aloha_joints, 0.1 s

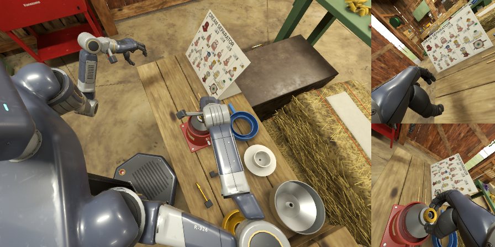R joints 42 98 -92 103 90 -51 12, 475 -55 230, 0 -1 -100, 62 78 -1, 38, tips 15 20 124, 24 73 125, 6 73 125, -10 40 64, -22 40 58. L joints 85 31 -43 119 49 -88 -14, 422 398 218, 26 0 -96, -96 0 -26, 60, tips 15 -9 124, 23 -84 126, 7 -84 125, -10 -40 66, -21 -39 59. Torso joints 536. Base. Camera 229 -263 864, 23 32 -92, 80 -60 -1
[1.489, 0.549, -0.754, 2.079, 0.854, -1.535, -0.238, 0.63, 0.015, -0.009, 0.124, 0.023, -0.084, 0.126, 0.007, -0.084, 0.125, -0.010, -0.040, 0.066, -0.021, -0.039, 0.059, 0.733, 1.713, -1.597, 1.805, 1.569, -0.885, 0.218, 0.39, 0.015, 0.020, 0.124, 0.024, 0.073, 0.125, 0.006, 0.073, 0.125, -0.010, 0.040, 0.064, -0.022, 0.040, 0.058, 0.536, 0.000, 0.000, 0.000]

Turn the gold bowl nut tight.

[1.489, 0.548, -0.755, 2.079, 0.853, -1.535, -0.239, 0.63, 0.015, -0.009, 0.124, 0.023, -0.085, 0.126, 0.006, -0.084, 0.125, -0.010, -0.040, 0.066, -0.021, -0.039, 0.059, 0.715, 1.623, -1.537, 1.671, 1.816, -0.986, -0.329, 0.39, 0.015, 0.020, 0.124, 0.024, 0.073, 0.125, 0.006, 0.073, 0.125, -0.010, 0.040, 0.065, -0.021, 0.040, 0.059, 0.536, 0.000, 0.000, 0.000]
